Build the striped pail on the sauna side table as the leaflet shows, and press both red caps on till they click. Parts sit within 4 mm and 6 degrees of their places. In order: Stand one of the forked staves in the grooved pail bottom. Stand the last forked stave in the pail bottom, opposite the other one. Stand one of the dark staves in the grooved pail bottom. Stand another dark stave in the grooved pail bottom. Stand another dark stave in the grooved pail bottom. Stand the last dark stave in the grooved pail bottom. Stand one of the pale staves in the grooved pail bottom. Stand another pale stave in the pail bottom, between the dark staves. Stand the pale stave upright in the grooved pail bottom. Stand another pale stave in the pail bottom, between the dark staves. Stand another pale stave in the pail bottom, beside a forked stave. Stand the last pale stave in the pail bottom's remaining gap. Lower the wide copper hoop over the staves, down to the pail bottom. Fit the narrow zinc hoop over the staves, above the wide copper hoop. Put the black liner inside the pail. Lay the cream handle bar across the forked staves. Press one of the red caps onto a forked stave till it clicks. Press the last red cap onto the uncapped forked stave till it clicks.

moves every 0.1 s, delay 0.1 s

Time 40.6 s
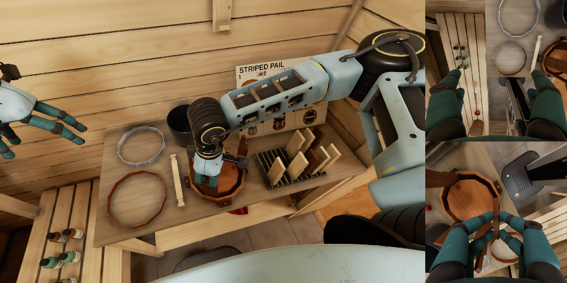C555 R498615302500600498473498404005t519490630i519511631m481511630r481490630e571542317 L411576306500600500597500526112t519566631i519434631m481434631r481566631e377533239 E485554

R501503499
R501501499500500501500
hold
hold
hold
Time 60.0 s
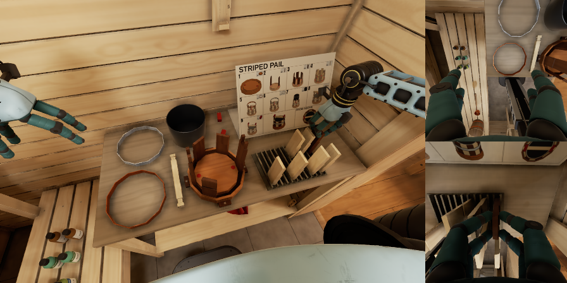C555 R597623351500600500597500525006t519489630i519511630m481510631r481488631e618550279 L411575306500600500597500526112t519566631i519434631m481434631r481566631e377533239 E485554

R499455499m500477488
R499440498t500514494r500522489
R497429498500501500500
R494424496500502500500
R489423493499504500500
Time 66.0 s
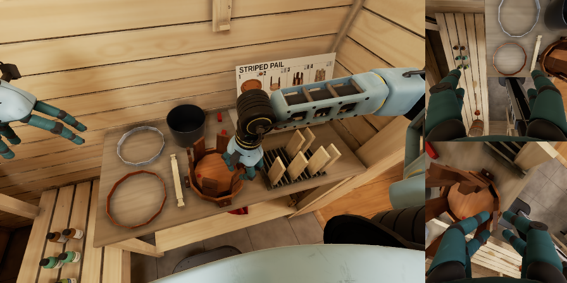C555 R523611309500600500578500438021t519482631i519518631m481519631r481482631e598545304 L411576306501600500597500526112t519566631i519434631m481434631r481566631e377533239 E485554

R562495515500448500500
R567509516500445500500
R564518515500447500500
R557521514500452500500
R541521509500466499500
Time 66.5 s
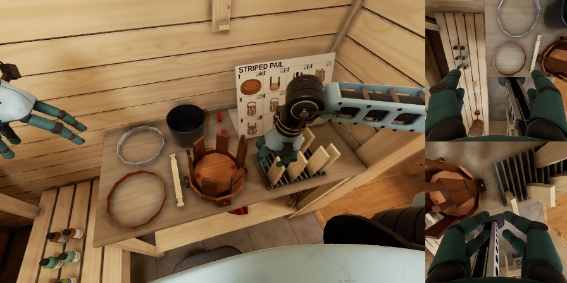C555 R548613316499600499600501507021t519482631i519519631m481519631r481482631e616549282 L411576306500600500597500526112t519566631i519434631m481434631r481566631e377533239 E485554

R524519505501480499500
R510513502501491499500
R503506500
hold
hold
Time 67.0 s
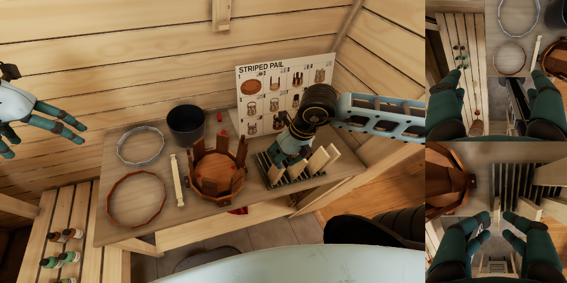C555 R554618318500600500597500525021t519482631i519519631m481519631r481482631e618550278 L411576306500600500597500526112t519566631i519434631m481434631r481566631e377533239 E485554

hold
R501506499
R501512499
R501517499
R501517499
hold
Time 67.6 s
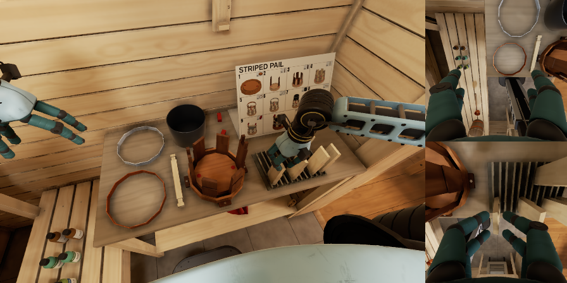C555 R554623318500600500597500525021t519482631i519519631m481519631r481482631e618551278 L411576306500600500597500526112t519566631i519434631m481434631r481566631e377533239 E485554

R500506498
hold
R500500499
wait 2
R500500499t500505500i500495500m500495500r500504500
hold
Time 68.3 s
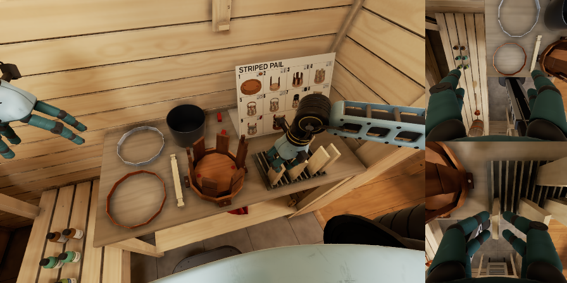C555 R555625318500600500597500525019t519482631i519518631m481518631r481482631e618551279 L411576306500600500597500526112t519566631i519434631m481434631r481566631e377533239 E485554

R500501499t500505500i500495500
Rt500505500i500495500m500495500r500504501
R500500499t500504500i500495500m500495500r500504501
Rt500503500r500504500
Rt500503498i500496498m500496498r500504498
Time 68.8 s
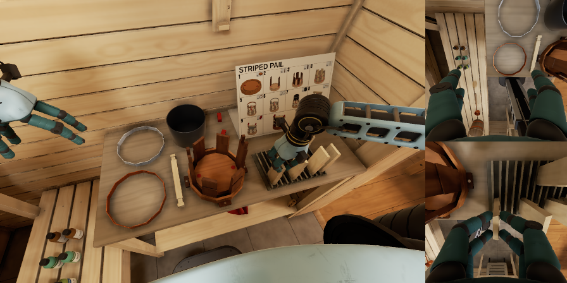C555 R554625318500600500597500525008t519488632i519512632m481512631r481487632e618551279 L411576306500600500597500526112t519566631i519434631m481434631r481566631e377533239 E485554

R500498499t500509496i500487494m500488495r500512495
R500493499t500514493i500480489m500481490r500519490
R500485499i500478489m500480490r500520490
R500469499t500515493i500478488m500479489r500521489
R500454499i500477488
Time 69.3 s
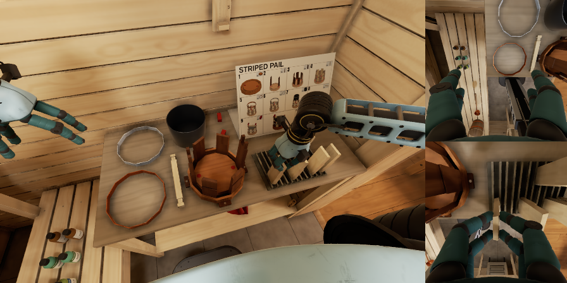C555 R554620318500600500597500525005t519490630i519511631m481510630r481489630e618551278 L411576306500600500597500526112t519566631i519434631m481434631r481566631e377533239 E485554

R500438499
R500428499
R499423500499498500500
R495422503499494499500
R484427511499483499500e483475530
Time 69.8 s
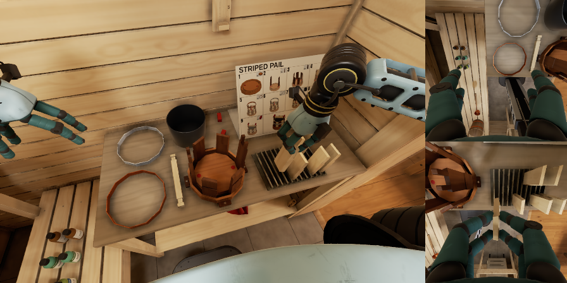C555 R554591318499600500596500527005t519490630i519511631m481510630r481489630e618547277 L411576306500600500597500526112t519566631i519434631m481434631r481566631e377533239 E485554

R471436520500469499500
R459452529500456499500
R452469534500448499500
R447482535500444500500
R445488532500442501500
